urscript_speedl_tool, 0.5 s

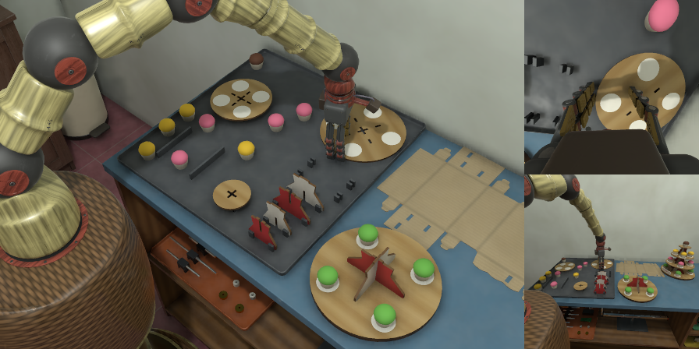R 124 1070 1070, 5 99 13, 36 -14 92, 70. Base. Camera 1899, -5 74 67, 100 7 0

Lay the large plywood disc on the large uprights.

speedl(in_tool([-0.001, 0.009, -0.004, 0.00, -0.08, 0.00]), a=5)
rq_move(119)
set_base([0.000, 0.000, 0.000])
